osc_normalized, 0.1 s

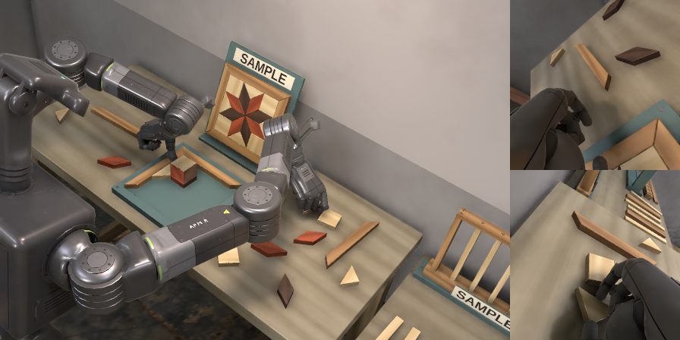R 663 -295 8, 10 -1 -100, -17 -99 0, 16, tips 17 25 107, 17 68 108, 6 44 67, -10 40 59, -21 39 54. L 507 81 47, 2 0 -100, -3 -100 0, 25, tips 16 -19 106, 16 -75 107, 6 -43 74, -10 -40 64, -21 -38 58. Base. Camera -311 -770 1074, 62 41 -67, 63 -77 10

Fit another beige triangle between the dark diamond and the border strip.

[-0.007, 0.006, 0.067, -0.007, 0.004, 0.007, 0.96, 0.000, 0.000, 0.000, 0.000, 0.000, 0.000, 0.000, 0.000, -0.009, 0.001, 0.003, -0.007, -0.001, 0.003, -0.006, 0.067, 0.122, 0.001, 0.005, -0.005, -0.014, 0.48, 0.000, 0.000, 0.000, 0.000, 0.000, 0.000, 0.000, 0.000, 0.000, 0.000, 0.000, 0.006, 0.000, 0.000, 0.000, 0.000, 0.000, 0.000]
